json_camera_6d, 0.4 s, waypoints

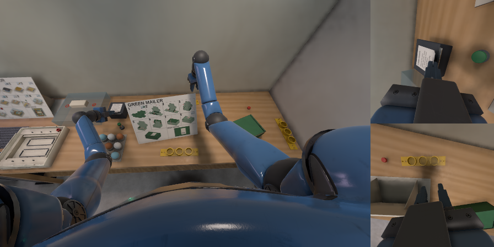R 61 -230 802, -6 36 93, 91 -36 19, 30. L -523 -80 882, 18 -23 96, 2 97 23, 0. Base. Camera 809, 0 -53 -85
{"right": {"position": [0.061, -0.230, 0.802], "rotation": [-0.403, -0.863, 0.304, 0.913, -0.359, 0.193], "gripper": 0.030}, "left": {"position": [-0.523, -0.080, 0.882], "rotation": [0.983, 0.023, -0.182, 0.021, 0.972, 0.233], "gripper": 0.000}, "base": [0.000, 0.000, 0.000]}

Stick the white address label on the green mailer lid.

{"right": {"position": [0.061, -0.231, 0.803], "rotation": [-0.403, -0.863, 0.304, 0.913, -0.358, 0.193], "gripper": 0.030}, "left": {"position": [-0.523, -0.129, 0.805], "rotation": [0.983, 0.022, -0.184, 0.021, 0.974, 0.227], "gripper": 0.000}, "base": [0.000, 0.000, 0.000]}
